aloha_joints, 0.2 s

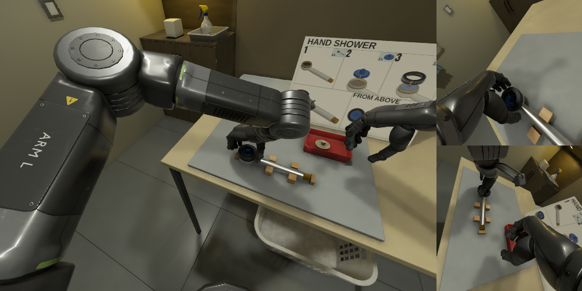R joints 93 62 -58 110 93 -78 2, 495 -230 137, 0 0 -100, 70 71 0, 30, tips 15 24 124, 20 69 125, 4 69 125, -13 69 121, -28 71 110. L joints 123 6 -111 93 84 -96 132, 525 28 50, 0 0 -100, -64 -77 0, 69, tips 15 -5 125, 21 -88 125, 4 -89 126, -12 -89 122, -27 -87 110. Torso joints 169. Base. Camera 171 19 430, 67 20 -71, 23 -97 -5
[2.140, 0.109, -1.944, 1.619, 1.466, -1.670, 2.307, 0.72, 0.015, -0.005, 0.125, 0.021, -0.088, 0.125, 0.004, -0.089, 0.126, -0.012, -0.089, 0.122, -0.027, -0.087, 0.110, 1.616, 1.077, -1.013, 1.915, 1.632, -1.359, 0.040, 0.32, 0.015, 0.024, 0.124, 0.020, 0.069, 0.125, 0.004, 0.069, 0.125, -0.013, 0.069, 0.121, -0.028, 0.071, 0.110, 0.169, 0.000, 0.000, 0.000]

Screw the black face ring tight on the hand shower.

[2.086, -0.007, -1.941, 1.351, 1.673, -1.864, 2.613, 0.72, 0.015, -0.004, 0.125, 0.021, -0.088, 0.125, 0.004, -0.088, 0.126, -0.012, -0.089, 0.122, -0.028, -0.091, 0.108, 1.616, 1.076, -1.013, 1.916, 1.632, -1.358, 0.041, 0.32, 0.015, 0.024, 0.124, 0.020, 0.070, 0.126, 0.004, 0.069, 0.125, -0.013, 0.069, 0.121, -0.028, 0.071, 0.110, 0.169, 0.000, 0.000, 0.000]
